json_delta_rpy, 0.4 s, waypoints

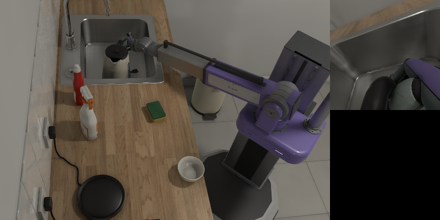R 68 -909 850, 53 -63 -57, -84 -48 -25, 0, tips 14 38 120, 19 53 120, 4 54 122, -14 74 119, -32 79 107. Camera 1216 102 2245, -55 -30 -78, -60 79 11

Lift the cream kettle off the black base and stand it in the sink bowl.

{"arm": {"grip": 0.44, "thumb": {"thumb_x": 1.6, "thumb_y": -20.8, "thumb_z": 1.6}, "index": {"index_x": 1.9, "index_y": 22.6, "index_z": 3.0}, "middle": {"middle_x": -0.3, "middle_y": 21.9, "middle_z": 0.9}, "ring": {"ring_x": 1.1, "ring_y": 17.3, "ring_z": 0.0}, "little": {"little_x": 4.4, "little_y": 10.8, "little_z": -2.8}}}
